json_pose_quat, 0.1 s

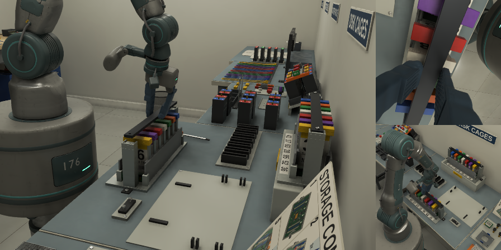R 301 181 1011, -22 11 -97, -94 -29 18, 23. Base. Camera 937 -625 1343, -50 80 -34, 84 54 2
{"arm": {"position": [0.301, 0.181, 1.011], "rotation": [0.021, 0.795, -0.594, -0.120], "gripper": 0.023}, "base": [0.000, 0.000, 0.000]}

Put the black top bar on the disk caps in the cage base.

{"arm": {"position": [0.299, 0.184, 1.009], "rotation": [0.021, 0.795, -0.593, -0.124], "gripper": 0.018}}
